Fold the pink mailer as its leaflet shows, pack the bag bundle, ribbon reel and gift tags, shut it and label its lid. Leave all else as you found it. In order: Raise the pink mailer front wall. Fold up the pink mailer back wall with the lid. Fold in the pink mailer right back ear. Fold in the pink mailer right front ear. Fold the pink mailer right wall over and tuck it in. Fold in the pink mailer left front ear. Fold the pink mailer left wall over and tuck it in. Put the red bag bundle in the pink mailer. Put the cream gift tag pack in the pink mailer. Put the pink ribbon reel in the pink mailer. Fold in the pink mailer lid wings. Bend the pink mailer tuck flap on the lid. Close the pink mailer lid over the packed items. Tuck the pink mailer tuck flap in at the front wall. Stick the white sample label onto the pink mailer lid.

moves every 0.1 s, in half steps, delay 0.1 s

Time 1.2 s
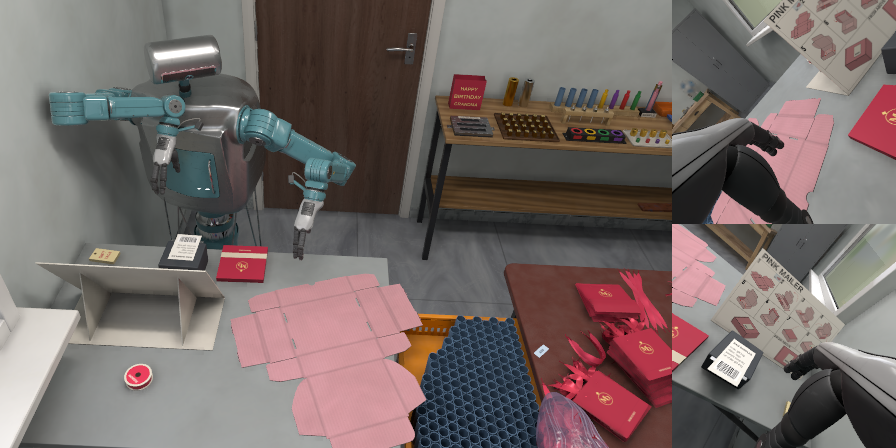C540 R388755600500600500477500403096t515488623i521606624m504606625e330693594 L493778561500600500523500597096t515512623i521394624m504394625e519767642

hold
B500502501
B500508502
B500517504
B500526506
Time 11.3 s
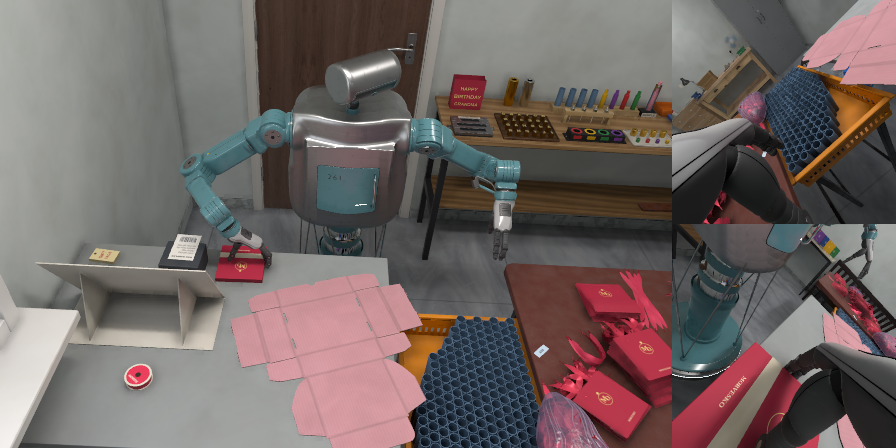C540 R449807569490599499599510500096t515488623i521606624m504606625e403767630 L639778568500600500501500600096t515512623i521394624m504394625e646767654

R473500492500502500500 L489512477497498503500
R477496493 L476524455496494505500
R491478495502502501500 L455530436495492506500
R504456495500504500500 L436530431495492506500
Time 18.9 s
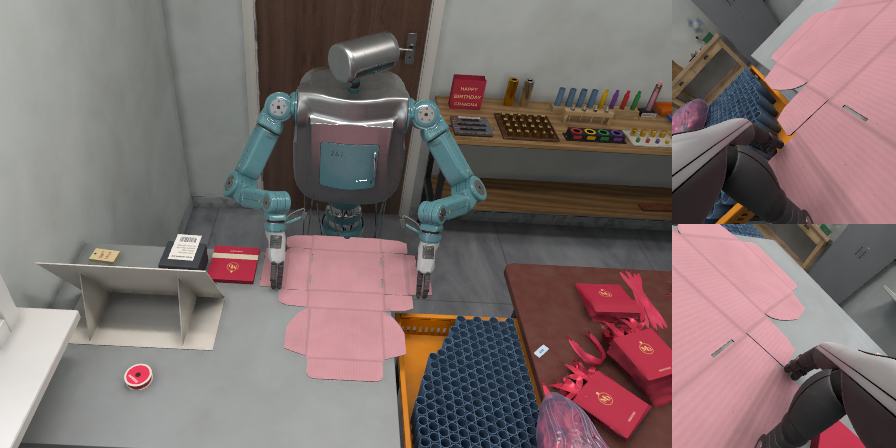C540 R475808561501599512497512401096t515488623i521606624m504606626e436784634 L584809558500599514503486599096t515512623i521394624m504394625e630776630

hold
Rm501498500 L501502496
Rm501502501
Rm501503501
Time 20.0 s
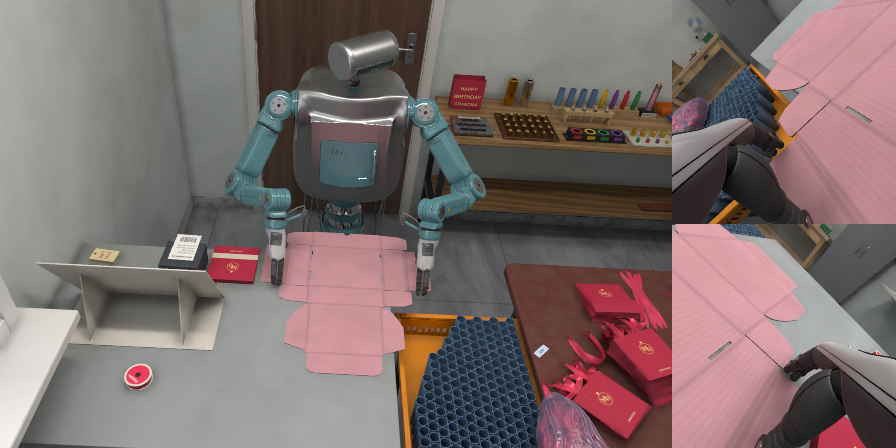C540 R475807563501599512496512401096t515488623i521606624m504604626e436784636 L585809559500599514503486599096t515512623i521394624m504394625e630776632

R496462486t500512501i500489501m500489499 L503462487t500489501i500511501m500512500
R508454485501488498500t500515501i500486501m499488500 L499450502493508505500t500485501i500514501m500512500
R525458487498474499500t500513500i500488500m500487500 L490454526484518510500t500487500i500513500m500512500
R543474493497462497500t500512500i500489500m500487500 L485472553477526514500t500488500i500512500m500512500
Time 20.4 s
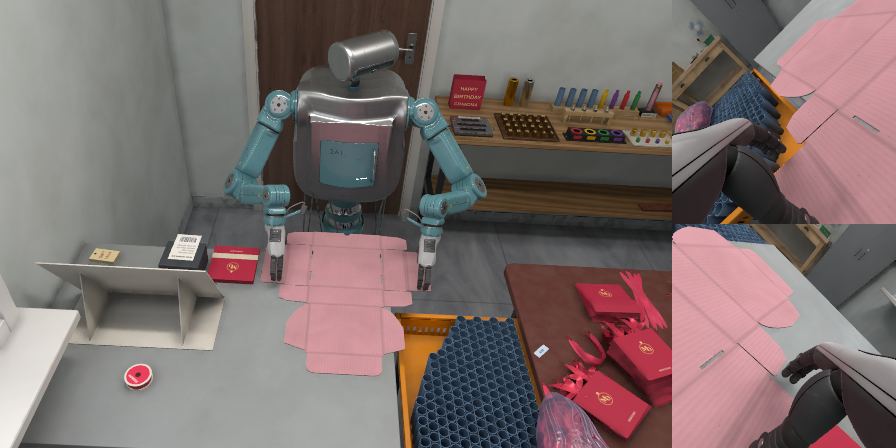C540 R475802560500599512499512401081t515499624i521594626m504596625e436782632 L584802558499599512505488599081t515501624i521406625m504405625e631774630

R554492499497454497500t500506500i500497500m500497500 L482486572473530519500t500488500i500511500m500512500
R557502502497450497500t500502500m500499500 L480496578470534522500t500494500i500506500m500511500
R557504502495450496500t500502500i500499500m500499500 L477498578469536521500t500496500i500505500m500505500
R554504502495450496500t500511500i500492500m500495500 L477498578469536521500t500497500i500504500m500504500
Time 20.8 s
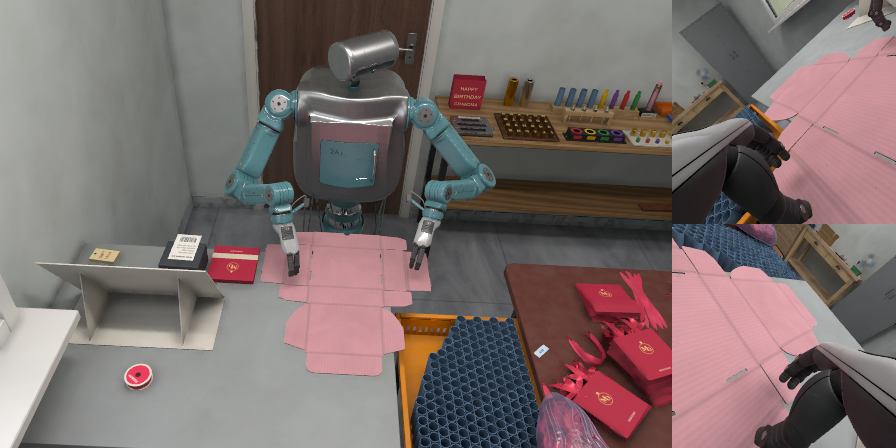C540 R485799560498599510531510405063t515509624i521586626m504587625e438780629 L580798571487599494526510596053t515487624i521419626m504419625e642774648

R554506502495450496500t500501500i500501500m500499500 L478498577469534521500t500497500
R554504502495450496500i500499500m500498500 L480500575470534522500
R554504502497450497500t500496500 L478500574470536522500t500501500
R554504502497450497500 L478500574470536522500t500498500i500502500m500501500
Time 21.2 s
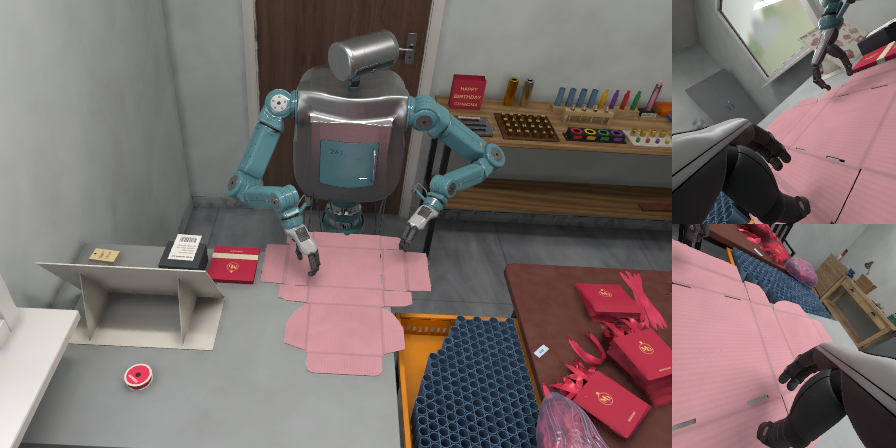C540 R497799560498600506563506423057t515513624i521584626m504584625e441779626 L575798587470592477546536581047t515484624i521423626m504423625e653765668

R556504503495448496500 L478500574469534521500t500499500i500500499
R556506503495450496500 L478500574467534522500i500499500
R556506503495450496500 L477502575469536523500i500499500
R552516501497452497500 L474512573469532523500m500499500
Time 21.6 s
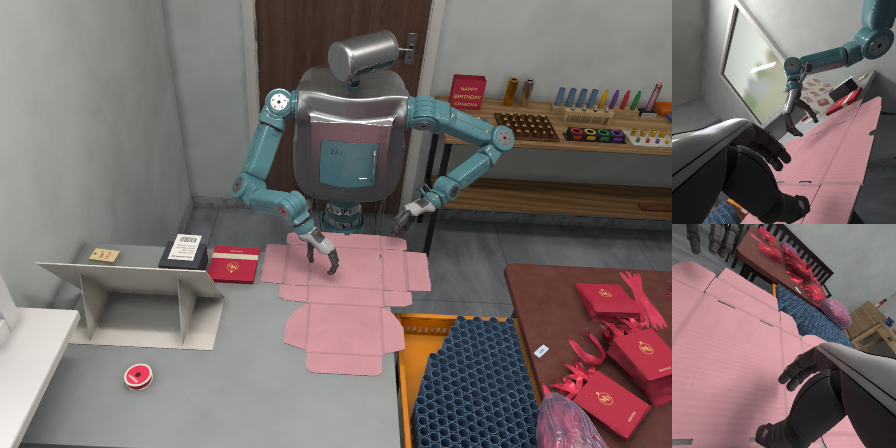C540 R509800561498600502587503451057t515511624i521583626m504583625e446776621 L569797602450580466557560556045t515484624i521423625m504424625e659751676

R548530502497458497500 L469526569469528526500
R533542502498472499500 L462546552473520527500
R513546501498488499500 L460566531479510527500
R502540501 L456580514483502525500
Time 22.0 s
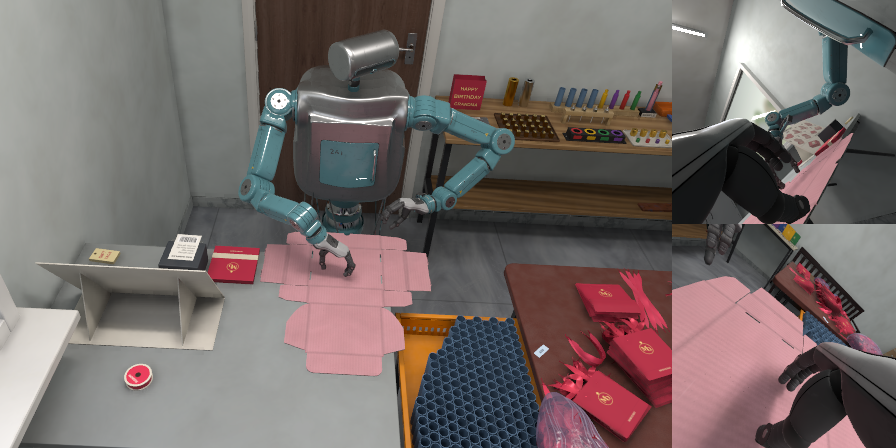C540 R519806561499600500598501479057t515511624i521583626m504583625e453775617 L562802616430561462553579530046t515484624i521423625m504423625e658755675

R499528502 L454584507486498525500
R499530502 L456586502488496526500
Rt500501500 L457586500489496525500
L457574492490496521500
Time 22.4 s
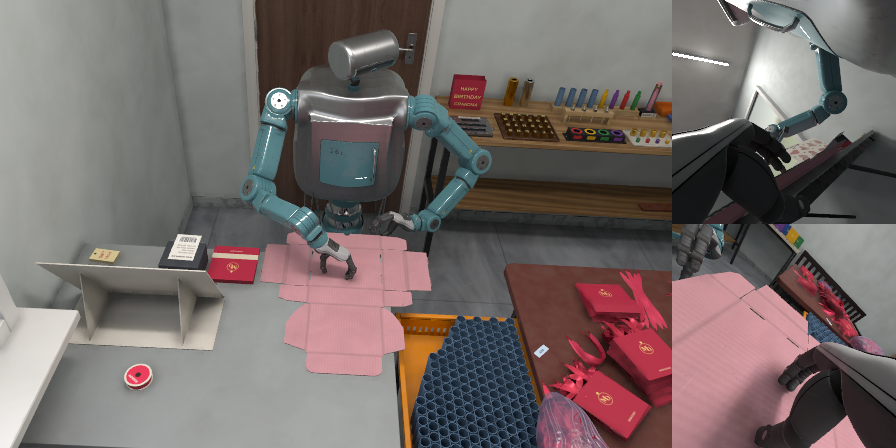C540 R520809561500600499598499480058t515509624i521581625m504583625e453776618 L552818618420541456536591519046t515484624i521423625m504423625e642778678

Ri500503500 L459558477492496515500
Rt500503500 L467526468496498507500
L476492466
Rt500504501i501504501 L487470478504500495500
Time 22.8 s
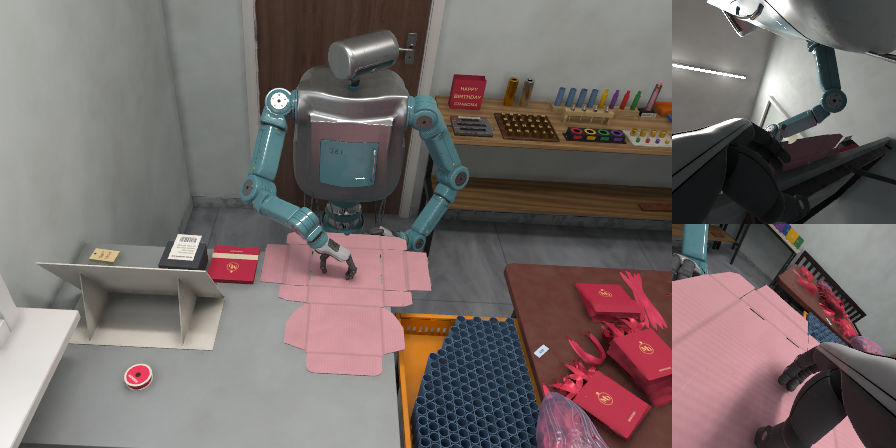C540 R520809561500600499598499480058t515509624i521581625m504583625e453776618 L543829614417528452524596514046t515484624i521423625m504423625e625791674

Rm499501501 L497458492505498494500
Rt499504501 L501450498505498491500
R495530503t499504501i500505501 L501446498506500490500
Rt499504500i500505500 L503440487510500482500
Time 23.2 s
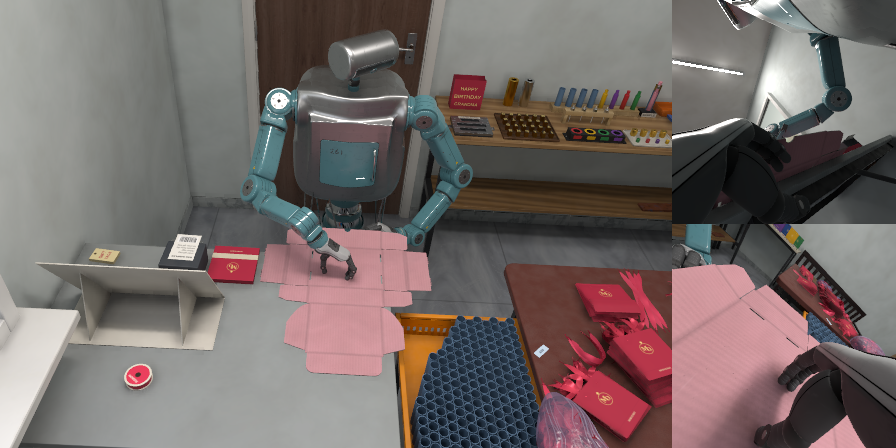C540 R520809561500600499598499480058t516509625i521581626m504583625e453776618 L542822612418532452527595516045t515484624i521423625m504425625e630788675

Rt499504500 L504434477515500476500m499497500
Rt499504500i501505500 L503432466519500469500m499496500
Rm501499500 L503438454523502462500m499495500
L502448449526502459500
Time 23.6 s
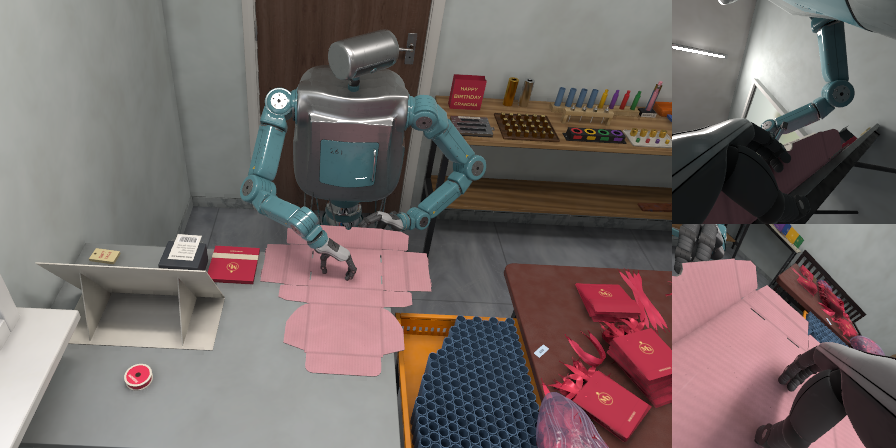C540 R519809561500600499598500480058t516510625i521582626m503584625e453776618 L543809609425550456543587525044t515484624i521423625m504426625e641779675

L501458448524500457500m499494501
Rt498504500 L499470446525498456500m499494501
Ri500504500 L499482443525498456500e507454389
L499494443527500454500m499495501e489464394
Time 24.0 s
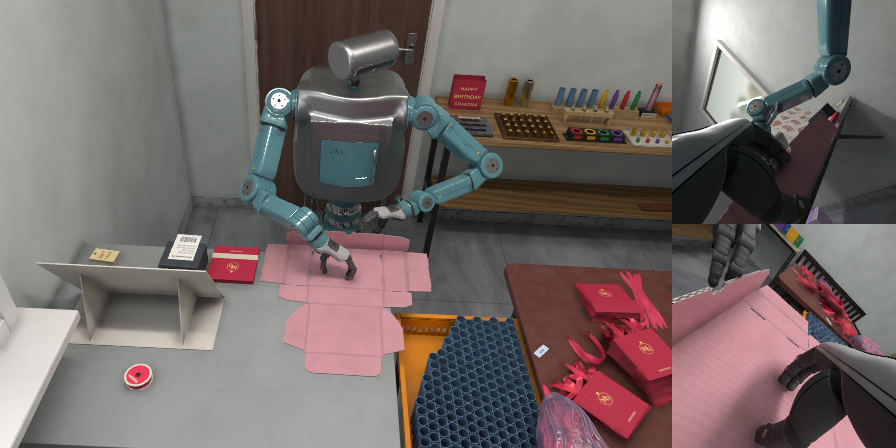C540 R519809561500600499598500480057t516511625i521583626m504584625e453776618 L544801599445577468567563539045t515484624i521423625m504424625e649768656

L496502446527500454500e473474397
Rm500498501 L496514446527500454500
L495528445525500456500m499496501
L495534454523500462500
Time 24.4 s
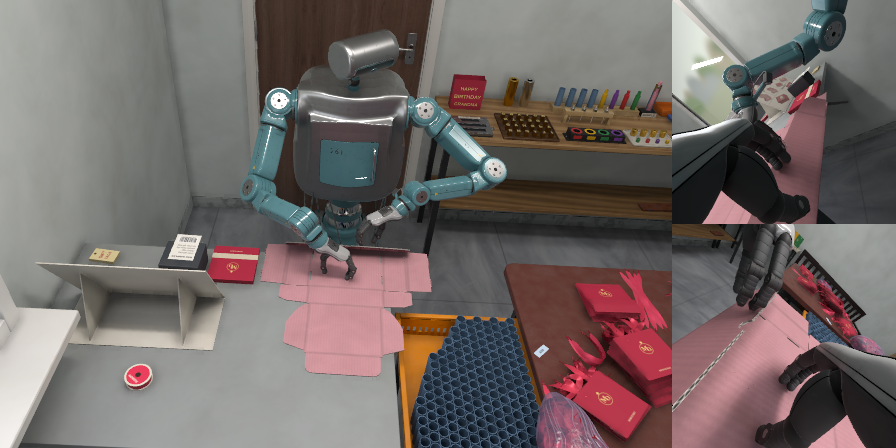C540 R519809561500600499598500480057t515511624i521583625m504583625e453776618 L544801590474595484582531548046t515484624i521423625m504422625e644762635

Ri501502499m500499500 L500542463519498469500m498494503
Rm501499500 L506528481508496485500m498493504
Ri500498500 L514504505497496503500m497492506
Rt501503500i500497500 L523482531494498516500m497491506
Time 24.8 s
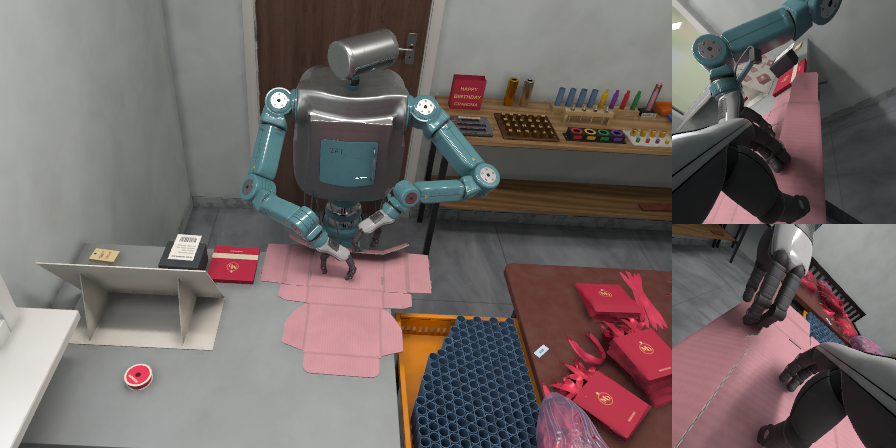C540 R519809561500600498598500480058t513512624i522586625m503583625e453776618 L543802586490599494587511549043t515484624i521423625m506428621e637761624

Rt501503500 L526462555492500522500m497491505
Ri499497501 L543448542491508519500
L564442508494518516500m499497502
Ri499496501 L576446474495520514500m500500501
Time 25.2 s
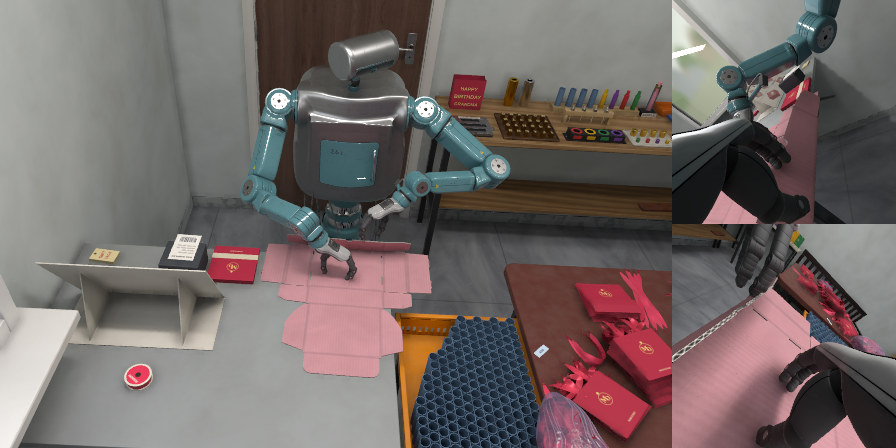C540 R520809561500600499598500480058t514510624i522585625m504582625e453776618 L549794595478597488585526546049t515484624i521423625m502417628e648756635

Rt501504500m500501501 L576452452494514516500m502505498
L565474432491504516500m502506497
Rt502504501i499496500 L548500412491496516500m501505497
Ri500495500 L536522401493490518500
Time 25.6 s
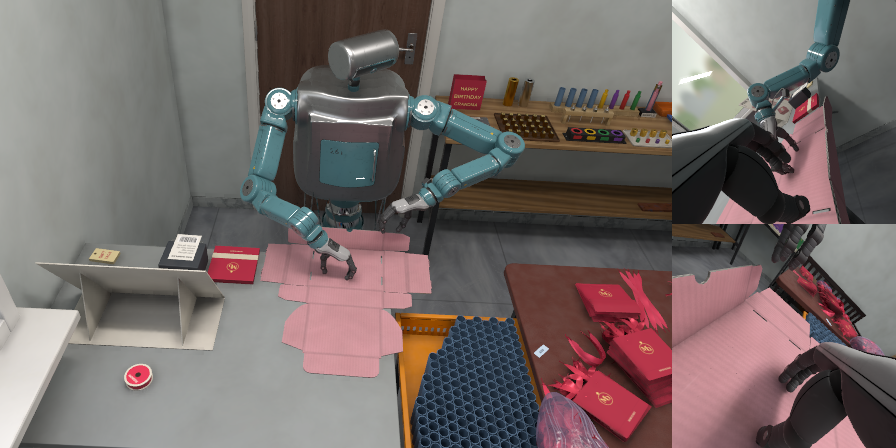C540 R520809561501600499598499481058t514510624i521585626m504582625e453776618 L563784587466593485586537535047t515484624i521423625m504421627e657742644

Ri500495499m500502500 L531528397493488518500
Rt502505500 L530528399491488516500
Rm500503500 L532528400492486515500
Rt503504500 L532530400492486515500
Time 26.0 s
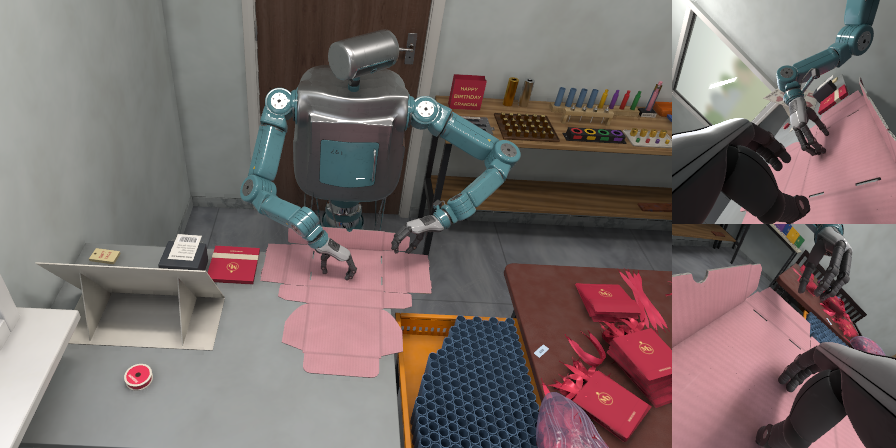C540 R520809561500600499598500481056t514511625i521582625m504582625e453776618 L570789566456587477578549539046t515484624i521423625m504423625e654750640

L530530399491486516500e455554469
L528534405490488515500
L524540412491488513500
L515556434492492512500
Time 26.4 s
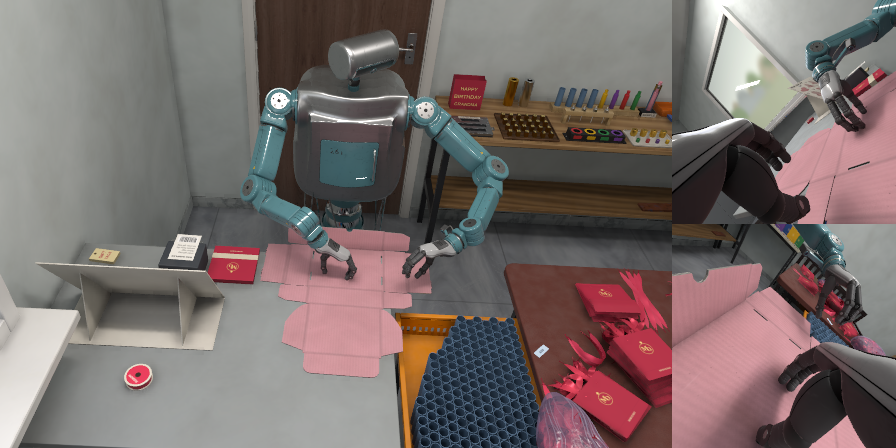C540 R520809561500600499598500481056t514511624i521582625m505582625e453776618 L577794545449580468567561542046t515484624i521423625m504423625e644762634

Rm499503501 L506570457492494512500
Ri499498501 L490568478493496508500
L475552489496498505500
Rt503504501 L470528495
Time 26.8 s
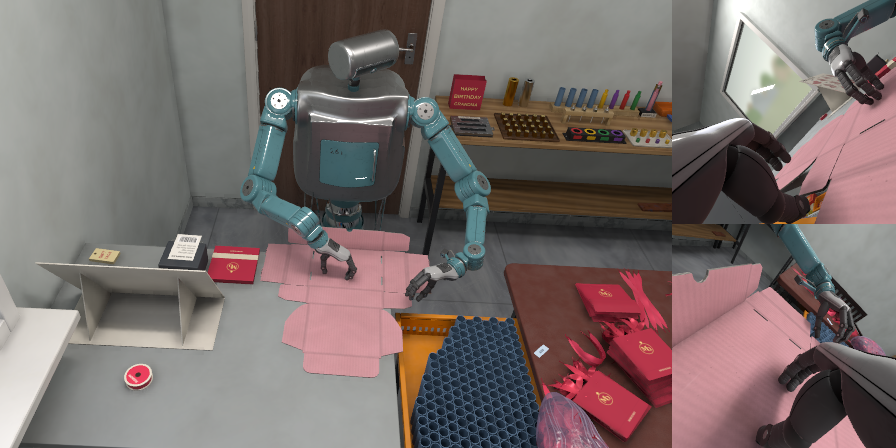C540 R520809561500600499598500481056t514511624i521582625m504582625e453776618 L578807536443573461560568541046t515484624i521423625m504423625e631773629

Ri500499500m500503501 L470512498
Rt504504500 L479504497500500500500
Rt504504500m500502501
hold
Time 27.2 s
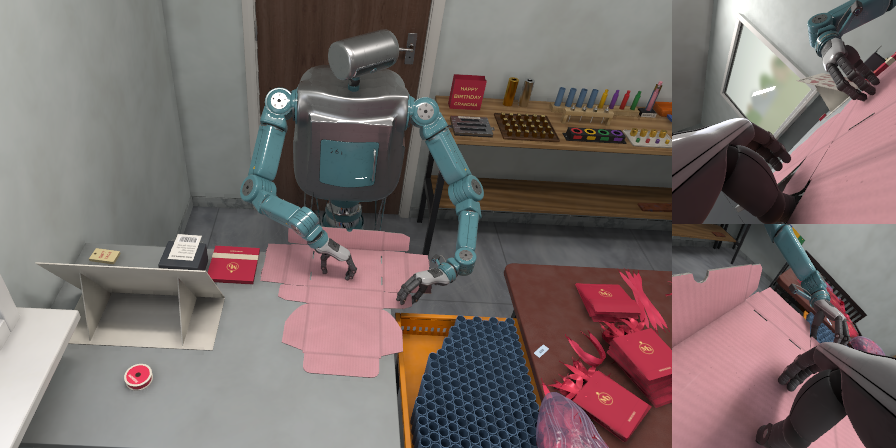C540 R520809561500600499598500481057t515511625i521582625m504583625e453776618 L572810535443572461559569541046t515484624i521423625m504423625e627775628

Ri499500500
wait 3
Rm500501501 L500504494
hold
hold
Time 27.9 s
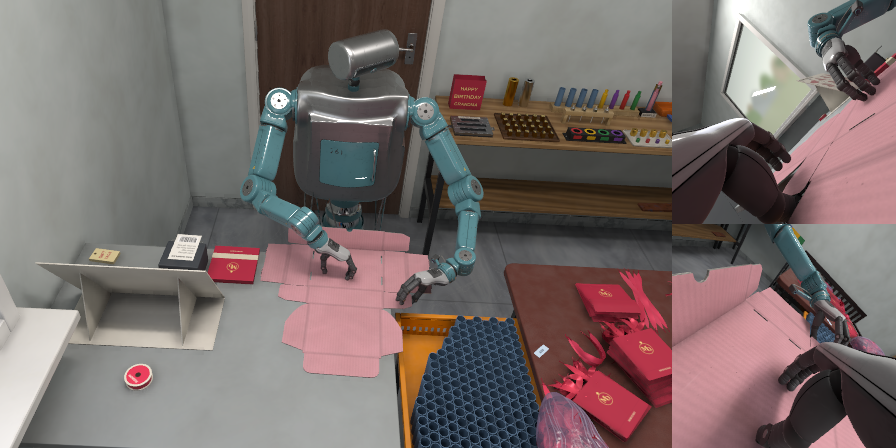C540 R520809561500600499598499481057t515511624i521582625m504583625e453776618 L572810535443572461559570541046t515484624i521423625m504423625e627775628

Ri500501501
hold
Rt504504500i500501500 L500500497500502500500t500497500i500503500m500503500
L498486490497510497500t500495500i500505500m500505500
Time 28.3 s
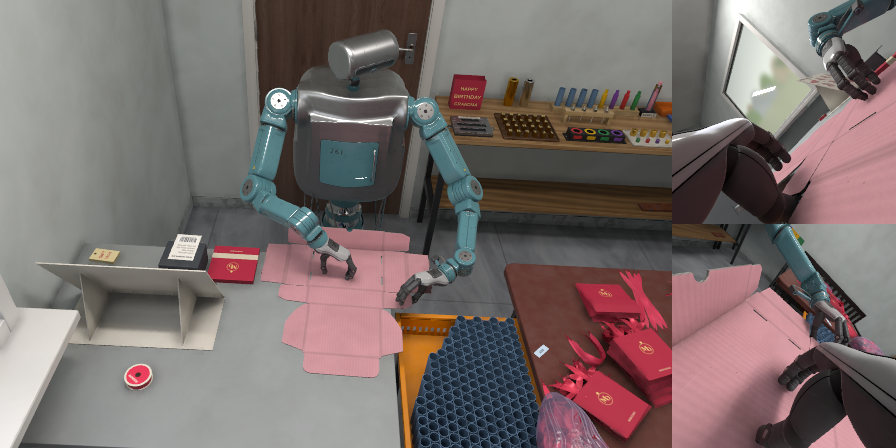C540 R520809561501600499598499481057t515511624i521582626m504583626e453776618 L572810535443572461559570541046t515484624i521423625m504423625e626775628

L493470486494520495500i500505500m500505500e496472465
Rm499500500 L489466491495524488500t500496500i500505500m500505500
Ri500502500 L489470498496522480500t500501500i500505500m500505500
L486472501497522476500i500505500m500505500
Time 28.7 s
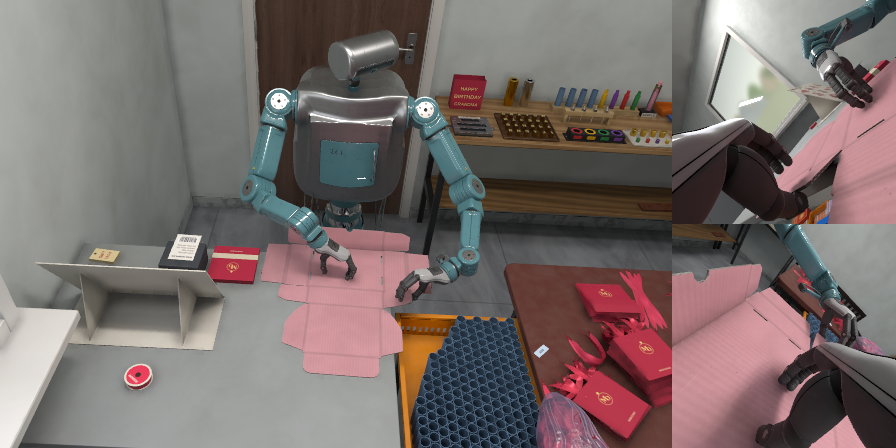C540 R520809561500600499598499481057t515511624i521582625m504584625e453776618 L570804533442574466569567529036t516480625i521429625m504429625e626771622

L483474501495522475500i500505500m500505500
Rt504503501 L479476503494520473500i500505500m500505500
L478478504494520473500i500505500m500505500
Rm500499501 L475480505492520472500i500505500m500505500
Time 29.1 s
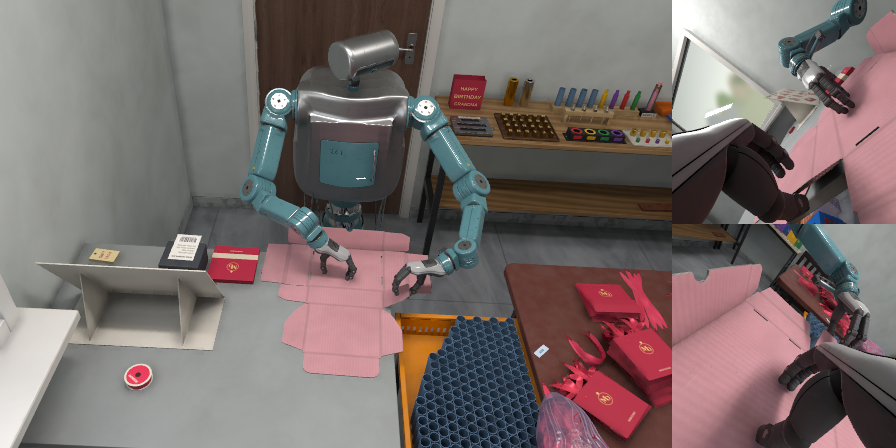C540 R519809561500600499598500481057t515511624i521582625m504584625e453776618 L567799535453583471583553515032t516482625i521436625m504435625e627764617

L473484503490518472500i500505500m500505500
L470488503488516471500i500505500m500505500
Ri500502500 L470492503488516471500i500505500m500505500
L469494505488516471500i500505500m500505500e492468479
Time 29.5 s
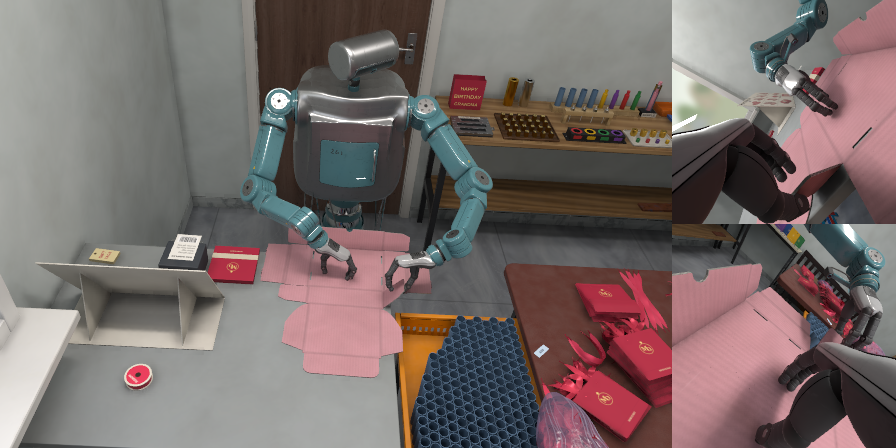C540 R520809561500600499598500481057t515511625i521582625m504583625e453776617 L562796536467589469594535500026t515482625i521442626m504442625e627757613

L468498504488514471500i500506500m500505500e492468479
Rt504503500i500502500 L467500501490508472500i500506500m500506500
L470504501493502475500t500493499i500502499m500500499
L477504502497498482500t500487498i500504497m500501498
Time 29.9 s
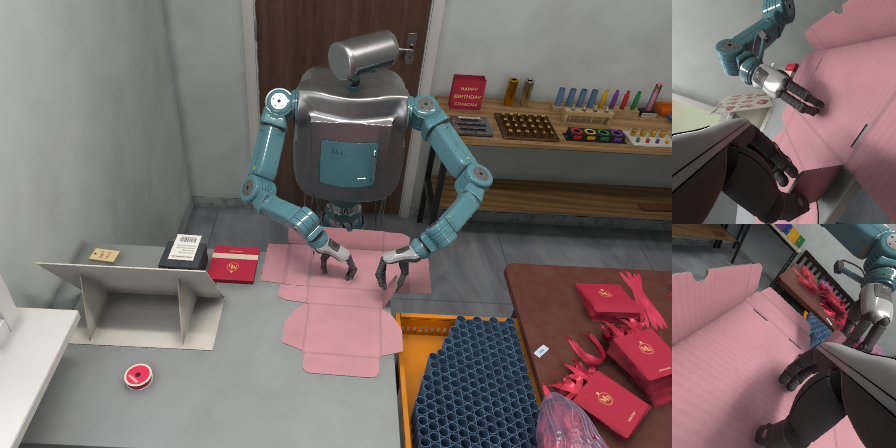C540 R520809561500600499598500481057t515511625i521583625m504583625e453776617 L556795537484592464599514491020t515482625i521448626m504448626e625751609

L482506503499496489500t501482497i499506496m501501498
Lt501483496i499506496m501503498
L496504499t501486497i499506498m500505499
Ri501500500 Li500506498m500505499
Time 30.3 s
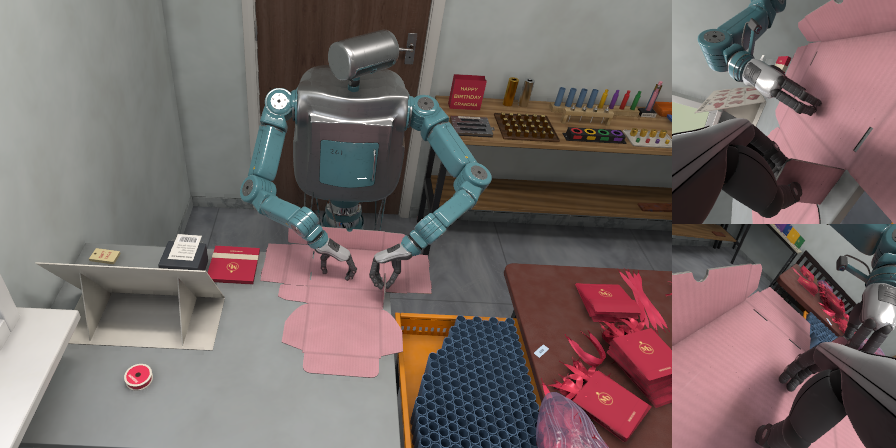C540 R520809561500600498598500481058t515511624i521584625m504583625e453776618 L553796537491592463599507492001t515467622i520453622m505449623e623749607

Li500508498
Ri500499500 Lt501490497i500509497m500504499
Rt503504500 Lt501489497i499509497m500504499
Rm499499500 Lt501488496i498509496m500504499
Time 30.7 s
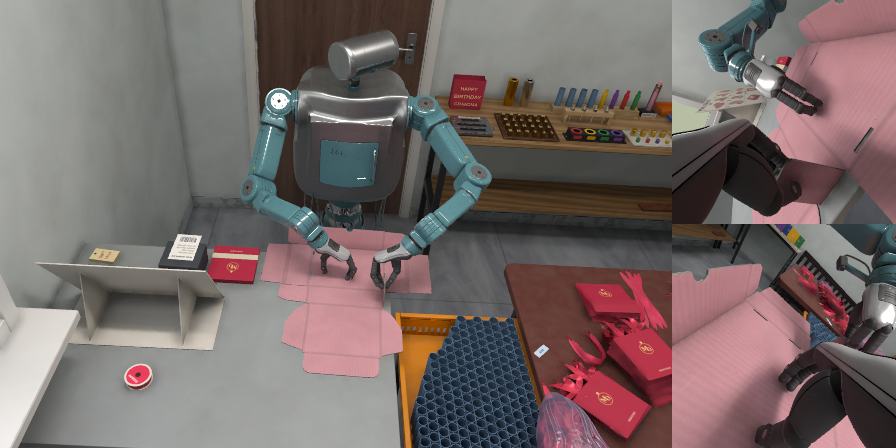C540 R520809561500600498598500481058t515511624i522584625m504583625e453776618 L553795537491592463599507492000t515467623i522454623m504453623e623749607

Lt501486496i498509496m501504499
Ri500498500 L500504500i499510496
Ri500498501 L501500511499498502500t502486496
L500496527497496503500
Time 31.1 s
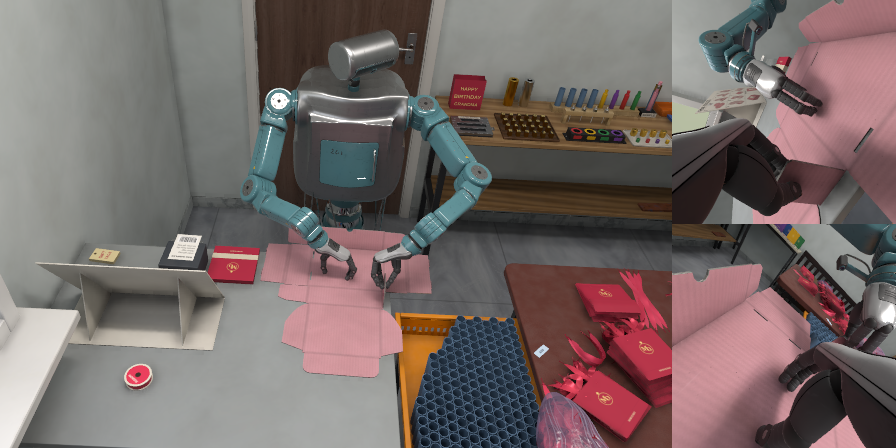C540 R520809561500600499598500481058t515510624i521584625m504583625e453776618 L553795537491592462599507493000t515468623i521455624m505454624e623749607

Rm500500501 L500496540495492503500
Ri500498500 L500500548495490503500
Rt503504501 L498506554496488505500
Ri499497500 L498512557498488506500t505485496
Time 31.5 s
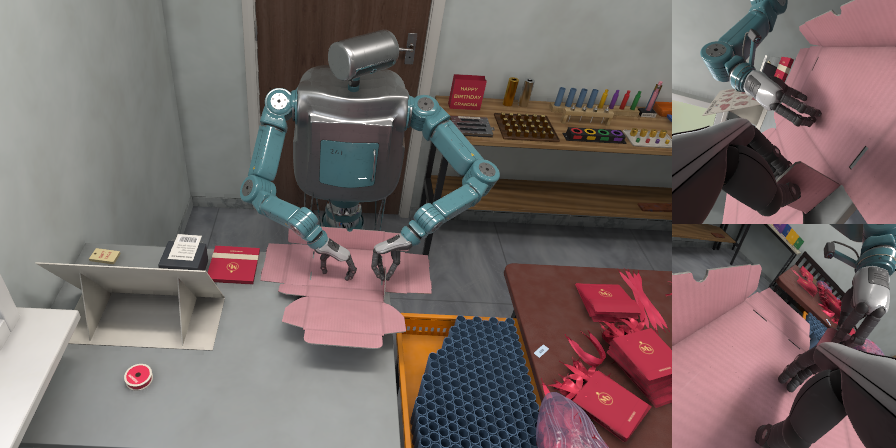C540 R520809561501600499598499481057t516511624i522584626m504582625e453776618 L553793544491590458600509497000t513468623i521456624m505454624e631749612

Rm501500500 L498520554499490507500
Ri499497500 L498526551505490507500t507485496m500504498
Rm501501500 L496534547509490505500e518508521
L497538540510492504500t508485495
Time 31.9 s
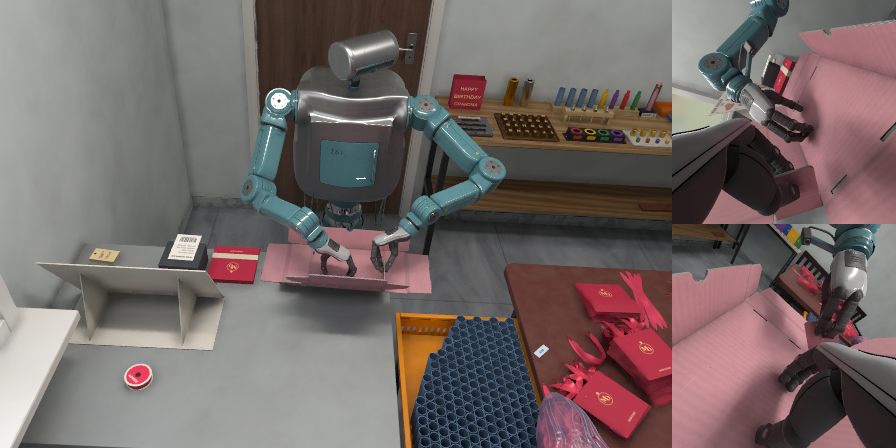C540 R520809561500600499598500481057t515511625i521583626m504582625e453776618 L553796556491589456599513507000t512468623i521456624m505453624e638751618

L499536531511496502500
L500532524511498502500
Ri499496499 L498522514t509485496
hold
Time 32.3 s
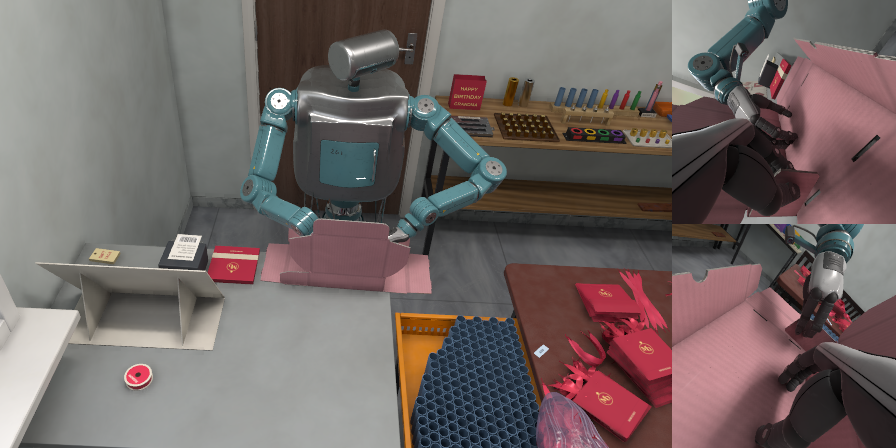C540 R520809561500600499598500481057t515511625i521584626m505582625e453776617 L553802561491591461598514511000t513468623i521456624m505453624e639752621

L497506503503500500500
Rt502504500m499501500
hold
Rt502501500i501504501m499504501 L497504500506500500500
